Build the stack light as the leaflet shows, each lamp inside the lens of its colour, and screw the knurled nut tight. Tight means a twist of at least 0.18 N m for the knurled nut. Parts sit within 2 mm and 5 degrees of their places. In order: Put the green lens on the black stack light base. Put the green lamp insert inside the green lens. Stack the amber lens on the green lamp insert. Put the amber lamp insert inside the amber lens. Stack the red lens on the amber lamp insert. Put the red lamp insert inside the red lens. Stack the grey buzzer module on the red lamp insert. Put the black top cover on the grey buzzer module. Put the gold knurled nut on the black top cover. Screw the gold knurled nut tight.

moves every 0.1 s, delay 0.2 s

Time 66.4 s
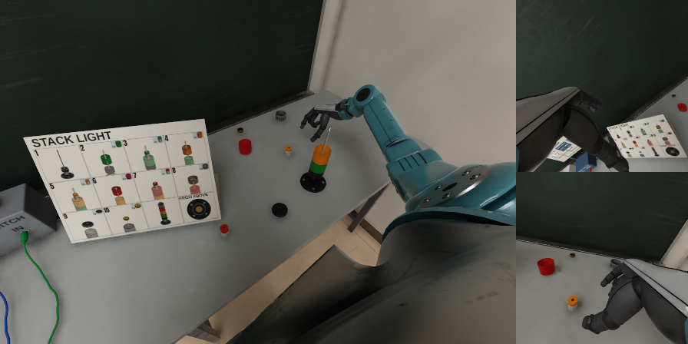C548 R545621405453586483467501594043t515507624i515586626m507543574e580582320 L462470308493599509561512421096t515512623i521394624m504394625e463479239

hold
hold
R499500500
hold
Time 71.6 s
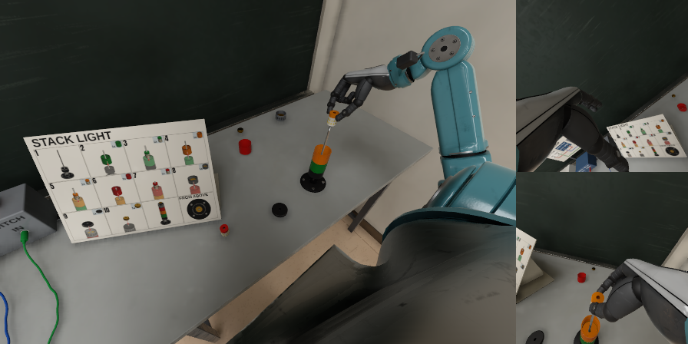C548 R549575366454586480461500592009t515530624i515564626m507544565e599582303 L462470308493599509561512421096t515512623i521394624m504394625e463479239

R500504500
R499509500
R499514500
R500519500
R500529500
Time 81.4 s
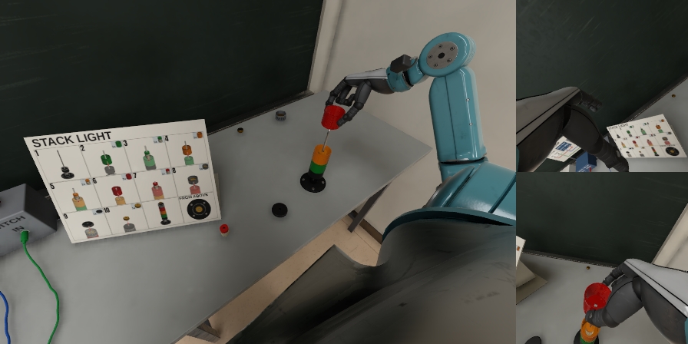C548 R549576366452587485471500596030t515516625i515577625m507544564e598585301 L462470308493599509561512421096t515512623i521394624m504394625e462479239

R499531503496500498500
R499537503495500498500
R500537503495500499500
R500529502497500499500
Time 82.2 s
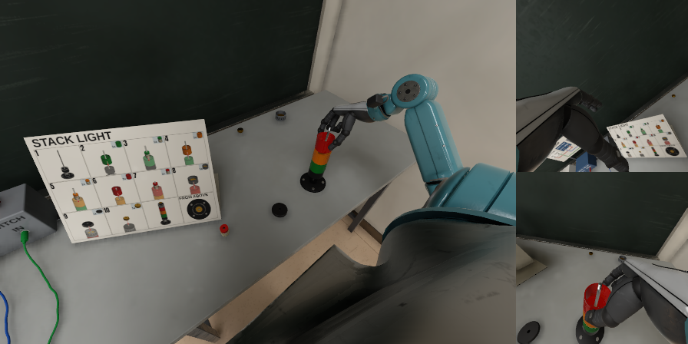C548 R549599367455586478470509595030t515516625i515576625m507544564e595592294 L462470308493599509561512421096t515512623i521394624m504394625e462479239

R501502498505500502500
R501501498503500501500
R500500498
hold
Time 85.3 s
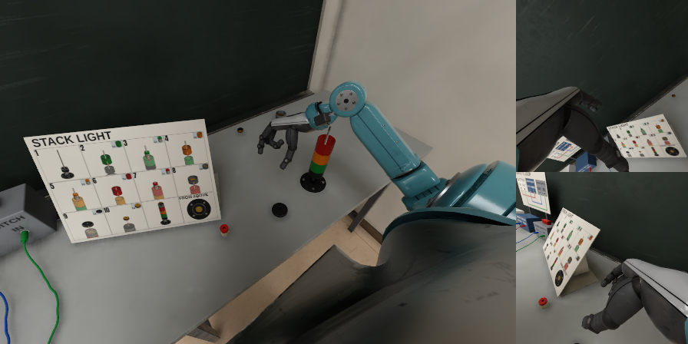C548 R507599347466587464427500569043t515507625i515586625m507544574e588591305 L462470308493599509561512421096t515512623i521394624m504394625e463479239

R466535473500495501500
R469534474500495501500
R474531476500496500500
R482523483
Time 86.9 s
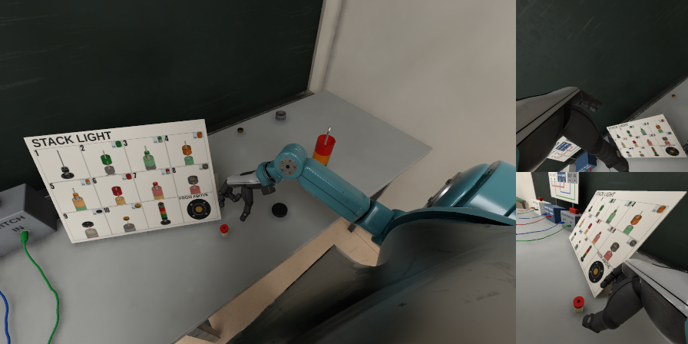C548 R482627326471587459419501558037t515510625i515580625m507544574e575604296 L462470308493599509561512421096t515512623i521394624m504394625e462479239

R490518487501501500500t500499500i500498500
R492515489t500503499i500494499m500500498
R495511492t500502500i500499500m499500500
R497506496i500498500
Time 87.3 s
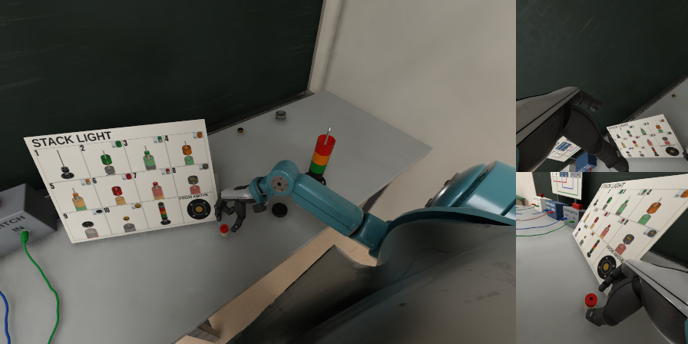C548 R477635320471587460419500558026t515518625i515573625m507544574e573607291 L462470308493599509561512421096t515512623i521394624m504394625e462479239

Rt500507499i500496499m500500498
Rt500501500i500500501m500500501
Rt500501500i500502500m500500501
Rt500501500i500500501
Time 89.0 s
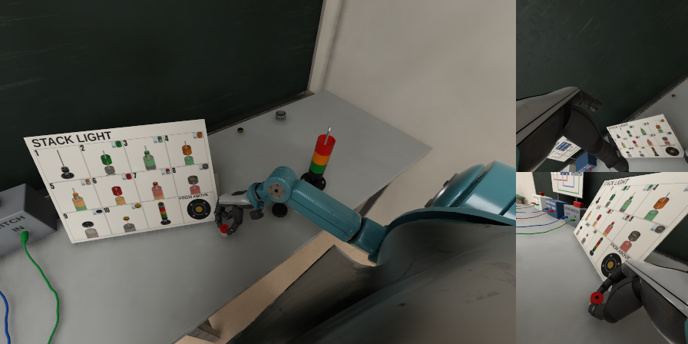C548 R476637319471587460419500559011t515528624i516563625m506544571e572608289 L462470308493599509561512421096t515512623i521394624m504394625e462479239

R521468512m500500497e514491511
R531467517e523485513
R538469522e528481513 Le504501500
R541470524499500500500m500500497e529479512
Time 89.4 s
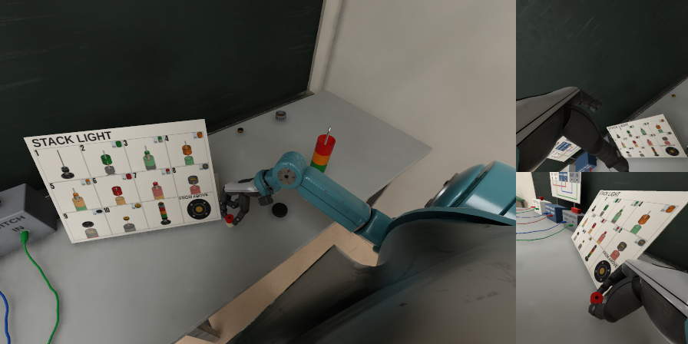C548 R484624324471587460419500559011t515528624i516563626m506544568e578604293 L462470308493599509561512421096t515512623i521394624m504394625e462479239

R542471525499501500500e527479509
R541471525500502500500e524480507 Le504501501
R540470526500503500500e521481506
R540469526500504500500e518482506 Le503501500
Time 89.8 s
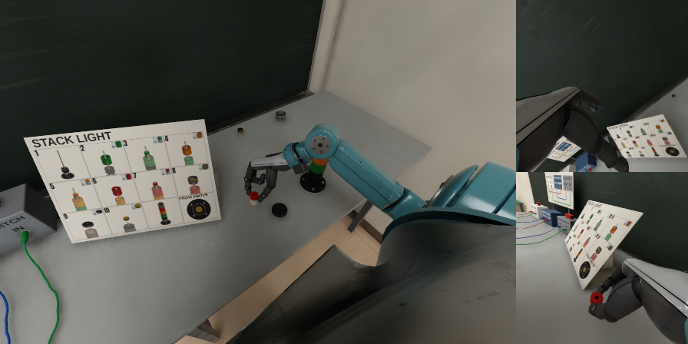C548 R502612334470587460420500560011t515528624i516563626m506544565e589595297 L462470308493599509561512421096t515512623i521394624m504394625e462479239

R539468526499505500500
R537467526499504500500
R537466526500504499500
R536466526500503499500
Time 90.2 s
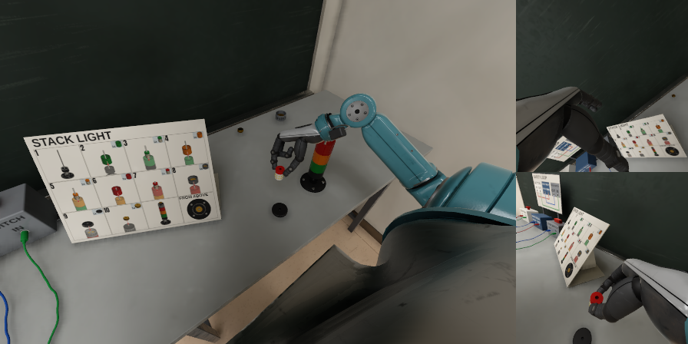C548 R517599344467586462424499565011t515528624i516563626m506544565e595589299 L462470308493599509561512421096t515512623i521394624m504394625e463479239

R536465525500503500500
R537465525
R537467525500502499500
R536472525
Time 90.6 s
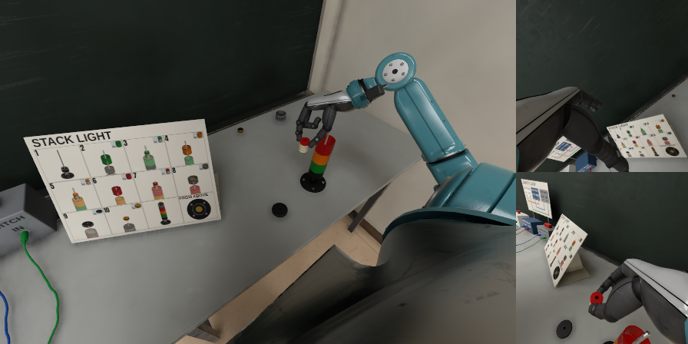C548 R532584355465586464427499568011t515528624i516563626m506544565e599581304 L462470308493599509561512421096t515512623i521394624m504394625e463479239

R533479523
R524492516
R513504508
R505506503
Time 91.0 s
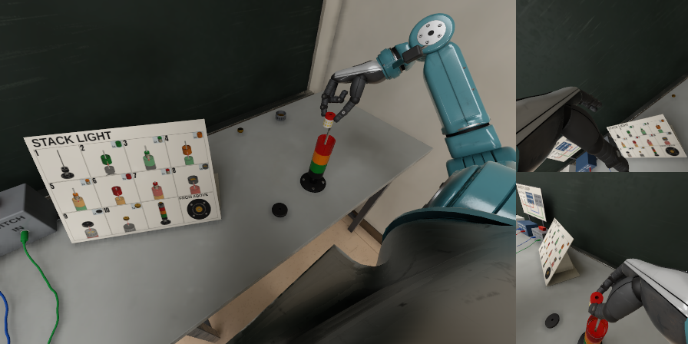C548 R548574365465587464428500569011t515528624i516563626m506544565e601571310 L462470308493599509561512421096t515512623i521394624m504394625e463479239

hold
hold
R500501500500501500500
hold
hold
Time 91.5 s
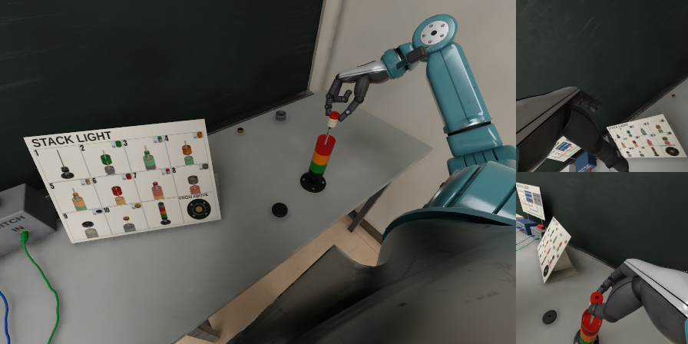C548 R549575366466587464428500569011t515528624i516563626m506544565e601571310 L462470308493599509561512421096t515512623i521394624m504394625e463479239

R499503501
R499508501
R499513501
R500519500
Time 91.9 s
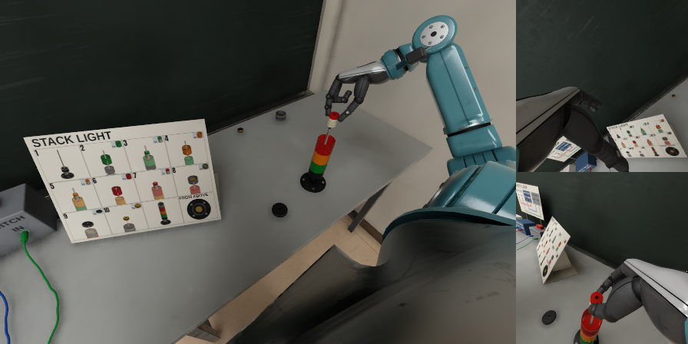C548 R549576366465587464428500570011t515528624i516563626m506544565e601572310 L462470308493599509561512421096t515512623i521394624m504394625e463479239

R500528500
R500535500
R500530500
R500520500
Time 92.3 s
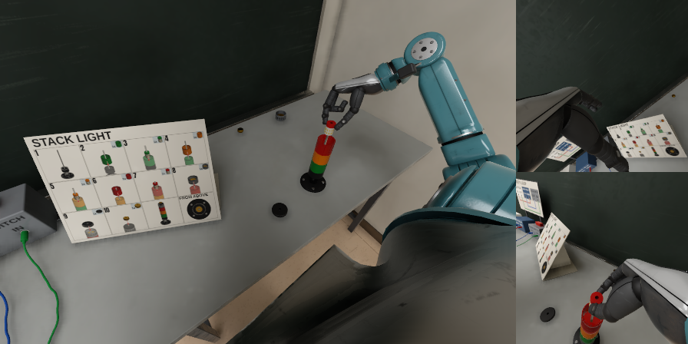C548 R549584367465587464428500570011t515528624i516563626m506544565e601576307 L462470308493599509561512421096t515512623i521394624m504394625e463479239

R500509500
R500503500
hold
hold
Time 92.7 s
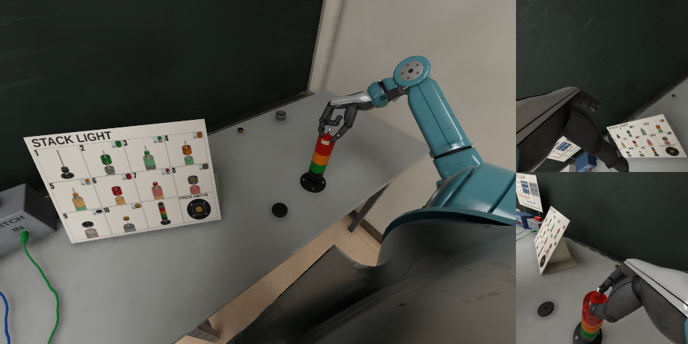C548 R549593367465587464428500570011t515528624i516563626m506544565e599580305 L462470308493599509561512421096t515512623i521394624m504394625e463479239

R500499500t501505499i500495499
R500498501t500502500i500498500
R503497504t500499500i500501500
R508496508t500499500i500501500
R516492517t500498500i500502500
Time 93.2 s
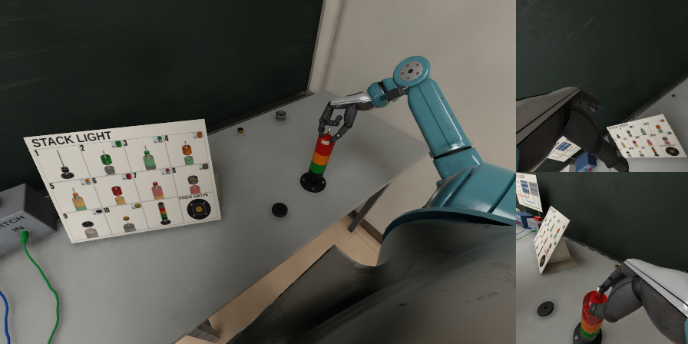C548 R549593367465587464428500570011t515528625i515563626m506544565e599580305 L462470308493599509561512421096t515512623i521394624m504394625e463479239

R524490524t500495500i500506500m500500502
R533490525500504500500t500490500i500511500
R539491522500509500500t500486500i500515500m500499507
R540496519500514500500t500484500i500517500
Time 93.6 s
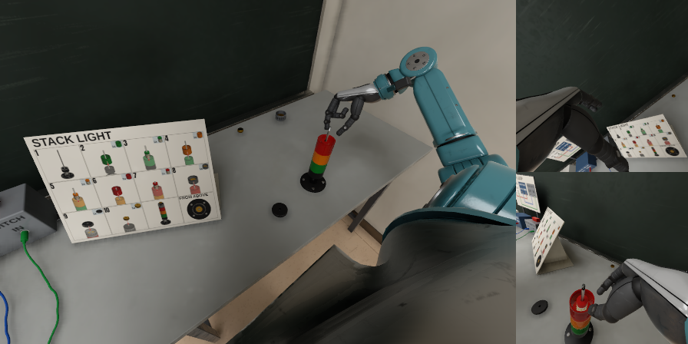C548 R555590373465586464428500570014t515525625i515565626m506544565e600574310 L462470308493599509561512421096t515512623i521394624m504394625e463479239

R539502517500517499500t500489500m500500506
R537505515500517499500i500507499m500500504
R535505512500514499500
R527503508500510499500m500500501
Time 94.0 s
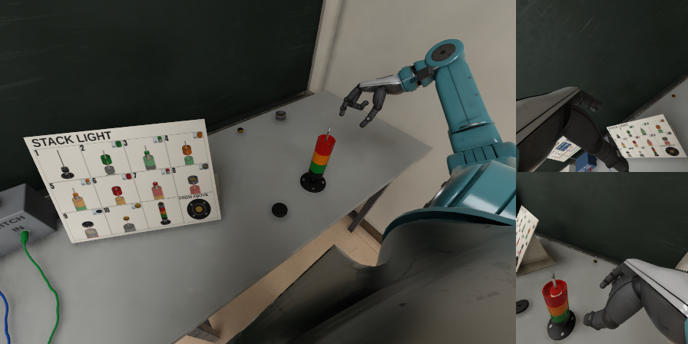C548 R574589383458586472445500584041t515508625i515585626m506543572e602570310 L462470308493599509561512421096t515512623i521394624m504394625e463479239

R517502504501507499500
R508501501
R502500500500501500500
hold
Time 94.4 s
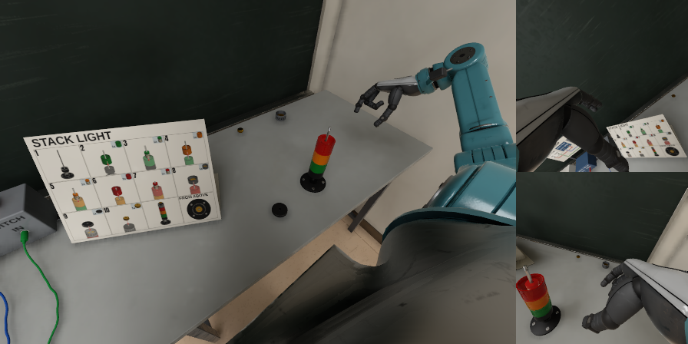C548 R583590386455586478456500590042t515507625i515586625m506543574e603570310 L462470308493599509561512421096t515512623i521394624m504394625e463479239

hold
B499499501
B497495506
B493488512
B489482519
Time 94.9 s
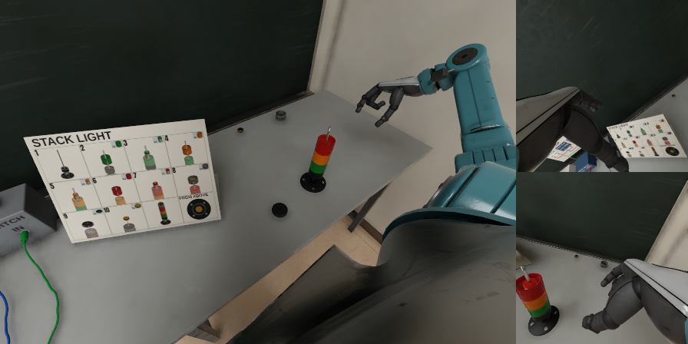C548 R584590386455587478457500590043t515507625i515586625m506543574e603570310 L462470308493599509561512421096t515512623i521394624m504394625e464479239

B486476525
B483471531
B480465536
B478460541
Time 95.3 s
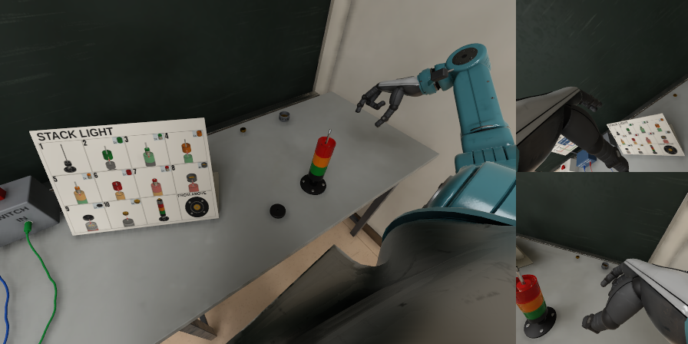C548 R584590386455587478457500590043t515507625i515586625m506543574e604570311 L462470308493599509561512421096t515512623i521394624m504394625e465479239

B476456546
B474452550
B471448554
B470445557
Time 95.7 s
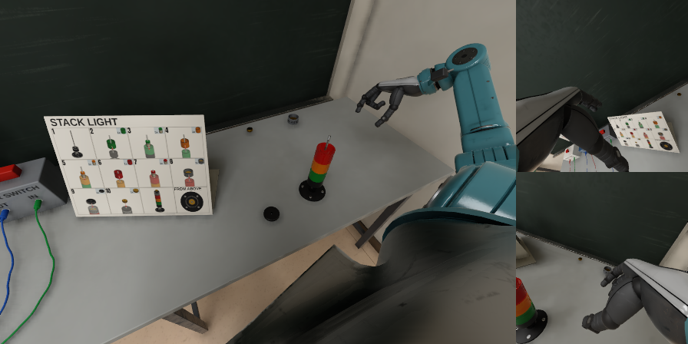C548 R584590386455587478457500590043t515507625i515586625m506543574e603570310 L462470308493599509561512421096t515512623i521394624m504394625e463479239

B469442560
B468440562
R500501501 B467439564
B467438564
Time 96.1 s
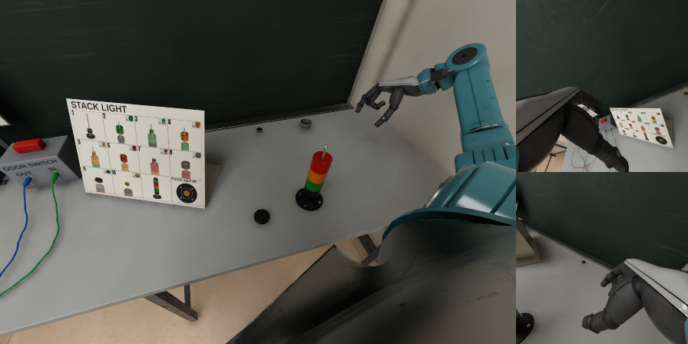C548 R584590386455587478457500590043t515507625i515586625m506543574e603570310 L462470308493599509561512421096t515512623i521394624m504394625e463479239

B467438564
B467439563
B468440562
B469442561
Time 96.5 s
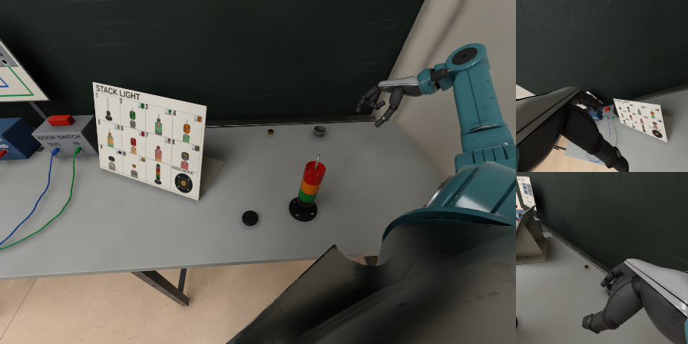C548 R584590386455587478457500590043t515507625i515586625m506543574e603570310 L462470308493599509561512421096t515512623i521394624m504394625e463479239

B470444559
B471447555
B473450551
B475455547
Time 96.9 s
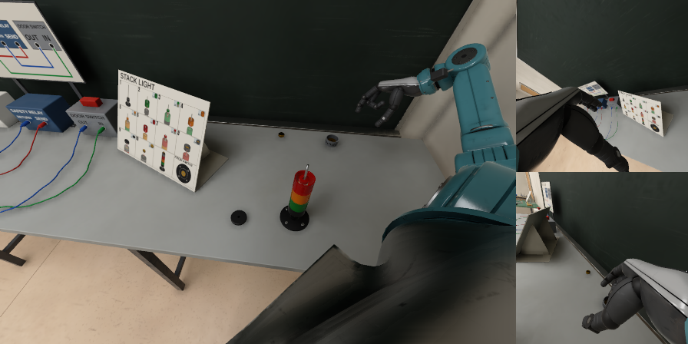C548 R584590386455586478457500590043t515507625i515586625m506543574e603570310 L462470308493599509561512421096t515512623i521394624m504394625e463479239

B477459543
B479464538
B482469533
B486475527
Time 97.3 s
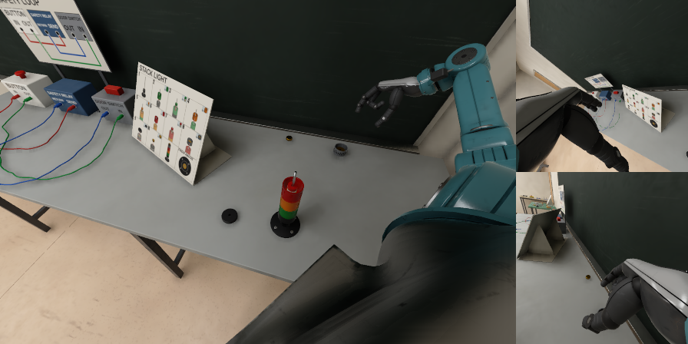C548 R584590386455586478457500590043t515507625i515586625m506543574e604570311 L462470308493599509561512421096t515512623i521394624m504394625e465479238

B489481521
B492487514
B495492508
hold
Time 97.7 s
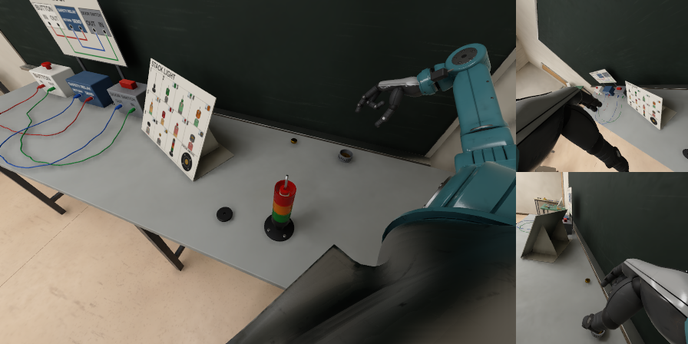C548 R584590386455586478457500590043t515507625i515586625m506543574e603570310 L462470308493599509561512421096t515512623i521394624m504394625e463479239

hold
hold
hold
hold
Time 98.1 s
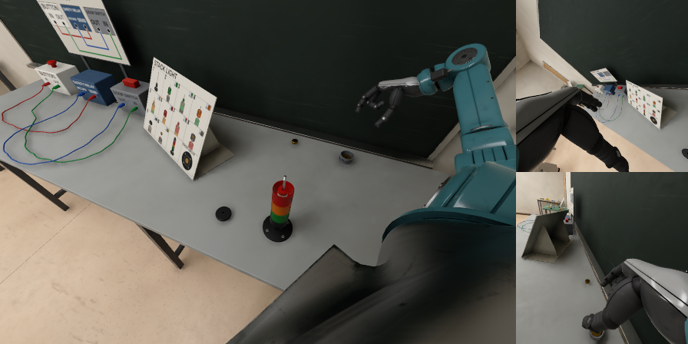C548 R584590386455586478457500590043t515507625i515586625m506543574e603570309 L462470308493599509561512421096t515512623i521394624m504394625e463479239

hold
hold
R502504501500501500500
R505511502500503500500
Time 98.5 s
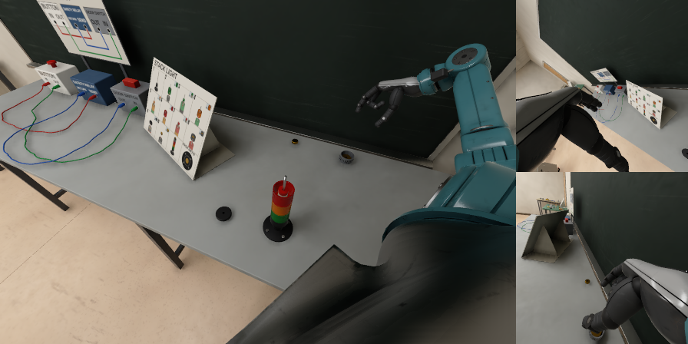C548 R584590386455586478457500590043t515507625i515586625m506543574e603570309 L462470308493599509561512421096t515512623i521394624m504394625e463479239

R509521505500505500500
R512529508500508500500
R515537511500512500500
R518541513500514500500
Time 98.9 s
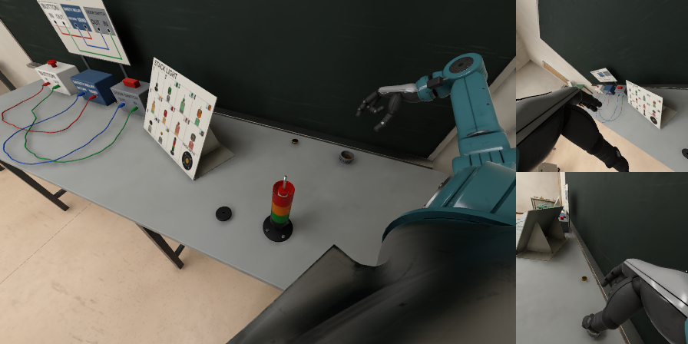C548 R586596388453586481462500593043t515507625i515586625m506543574e602571309 L462470308493599509561512421096t515512623i521394624m504394625e463479239

R523542512500515500500
R525540511500514499500
R518537507501511499500
R509533504501508499500
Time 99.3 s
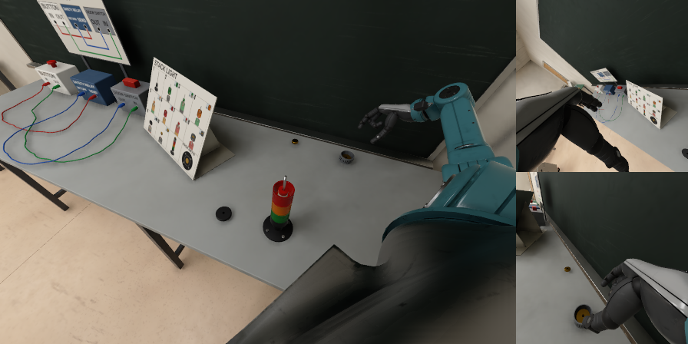C548 R595613393450586490481500598043t515507625i515586625m506543574e600576308 L462470308493599509561512421096t515512623i521394624m504394625e463479239

R500525501500505499500
R495515500
R496506500
hold
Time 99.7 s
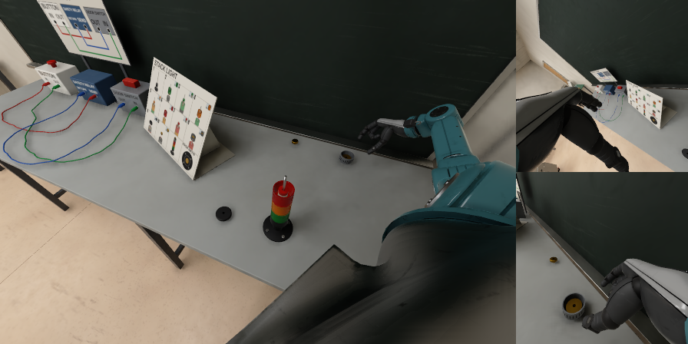C548 R597626395450586495491500600043t515507625i515586625m506543574e597579309 L462470308493599509561512421096t515512623i521394624m504394625e463479239

hold
R497504500
R493509500
R487514499
R483518499
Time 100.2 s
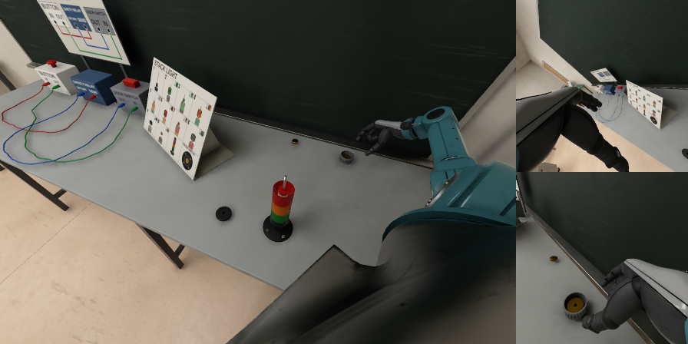C548 R596628395450587495492500600043t515507625i515586625m506543574e596581308 L462470308493599509561512421096t515512623i521394624m504394625e463479239

R482520498
R483518499
R487515499
R491511499501500500500
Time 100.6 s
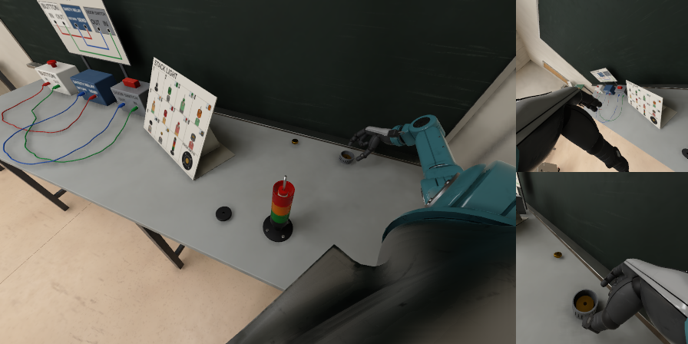C548 R589635394450587495491500600043t515507625i515586625m506543574e593586306 L462470308493599509561512421096t515512623i521394624m504394625e463479239

R495506499
hold
hold
Rt500501500i500496501
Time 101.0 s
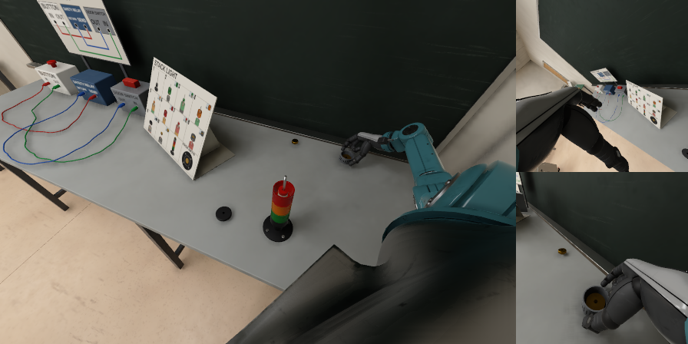C548 R586639394450587496491499600043t515507625i515586625m506543574e591588305 L462470308493599509561512421096t515512623i521394624m504394625e463479239

Rt500504500i500494501
Ri500494500
hold
Rt500503500i500495500
Rt500503500i500495500
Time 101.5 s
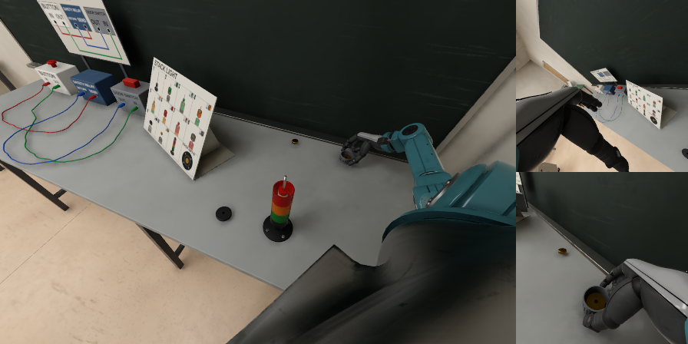C548 R586639394450587496491499600037t515510625i515581626m506543574e591588305 L462470308493599509561512421096t515512623i521394624m504394625e463479239

Ri500495500
Rt500503500i500495500
Rt500504500i500498500
Rt500502500i500497500
Rt501506499i501494499m500500498
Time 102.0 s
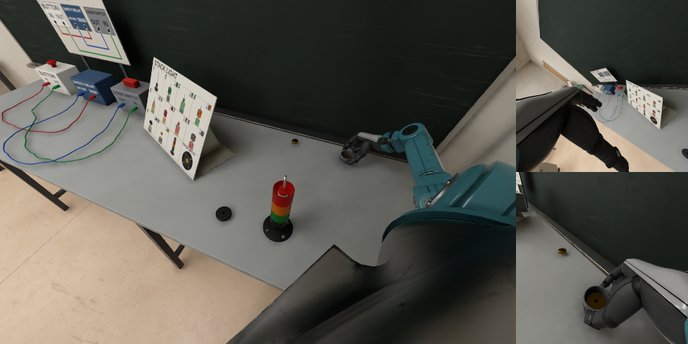C548 R586639394450587496491499600030t515514625i516574626m506543573e591588305 L462470308493599509561512421096t515512623i521394624m504394625e463479239

Rm500500497
Rt501508499i501492499m500500497
Rm500500497
R500499500m500500497
R500493500i500493499m500500497
R498486498500499500500
R491476491500495500500m500500497
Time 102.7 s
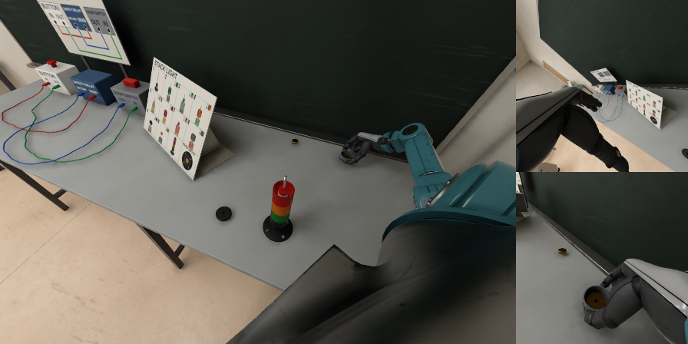C548 R586639394450587496491499600030t515514624i516574626m506543570e591588305 L462470308493599509561512421096t515512623i521394624m504394625e463479239

R481469483500490500500
R472469475500485500500
R466471469500482501500m500501498
R464474467499480501500e509499487
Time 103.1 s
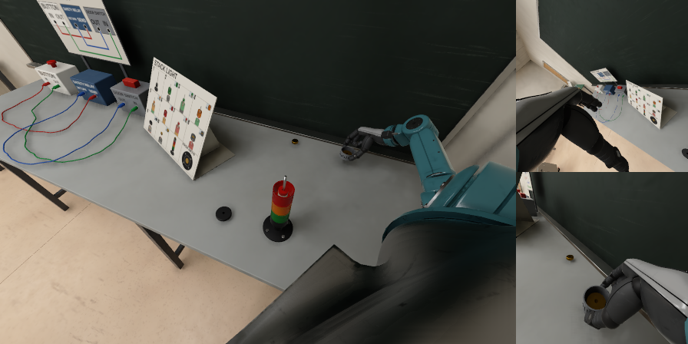C548 R582630390451587493484499599030t515514624i515574626m506543566e594588301 L462470308493599509561512421096t515512623i521394624m504394625e463479239

R464474466499479501500
R464474466499479501500
R463474466500480501500
R464473466500480501500
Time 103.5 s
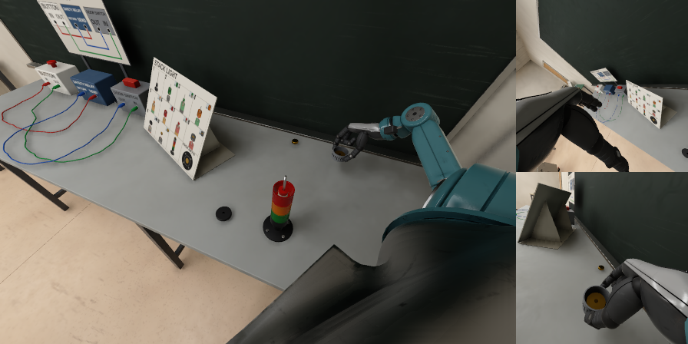C548 R565617374456587478455500589030t515514624i515574626m506544564e599589294 L462470308493599509561512421096t515512623i521394624m504394625e463479239

R464472466499479501500
R465471466499479500500
R465470466499480500500
R465468467499480501500
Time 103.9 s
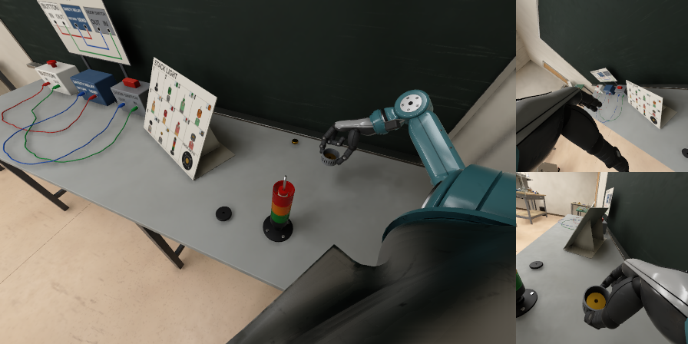C548 R550605359464587466431500572030t515514624i515574626m506544564e600587294 L462470308493599509561512421096t515512623i521394624m504394625e463479239

R465467467499480501500
R465467468500480501500
R465467468500480501500
R465467468499480501500
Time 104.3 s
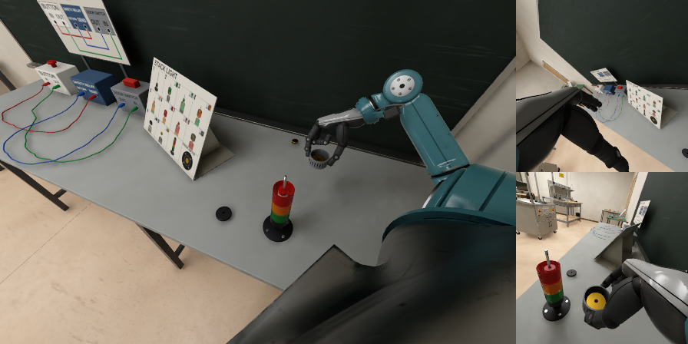C548 R538594346474587458415500552030t515514624i515574626m506544564e600584299 L462470308493599509561512421096t515512623i521394624m504394625e463479239

R465469467499480501500t499507500
R466474469499481501500
R470482472499484501500
R480494481500489501500
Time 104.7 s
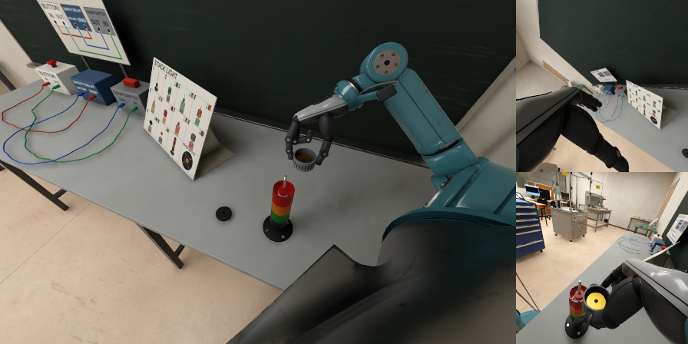C548 R522579330490587452402500522030t515514624i515574626m506544564e597574313 L462470308493599509561512421096t515512623i521394624m504394625e463479239

R489503490500494501500
R495504497
hold
hold
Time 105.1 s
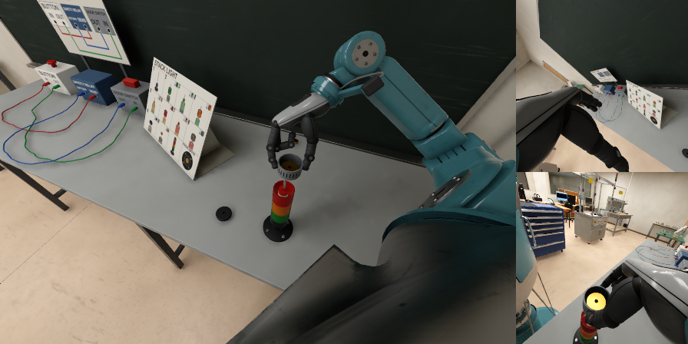C548 R515577323497587451400500508030t514514625i515574626m506544564e595572317 L462470308493599509561512421096t515512623i521394624m504394625e463479239

R500500500
R500501500
R499503500
R498506500
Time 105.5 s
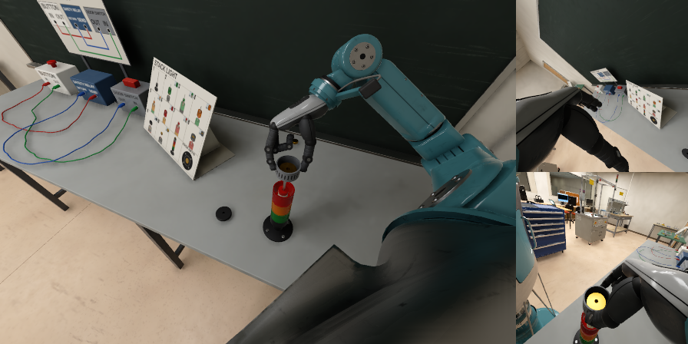C548 R515577323496587451400500508030t514514625i515574626m506544564e595572317 L462470308493599509561512421096t515512623i521394624m504394625e463479239

R498509500t501508499
R499511501
R500515501
R500519500
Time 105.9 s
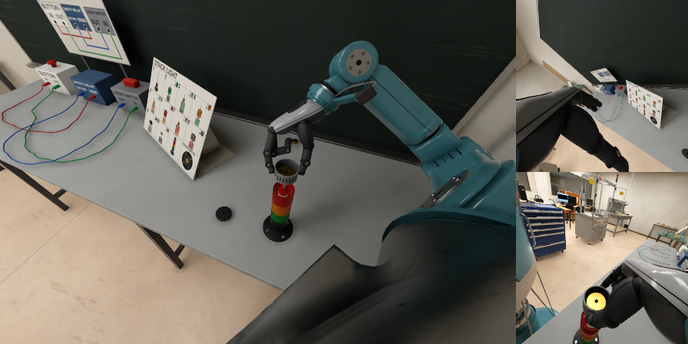C548 R514580323496587451400500508030t514514625i515574626m506544564e595573316 L462470308493599509561512421096t515512623i521394624m504394625e463479239

R499520500
R498518500
R497513500
R497508500
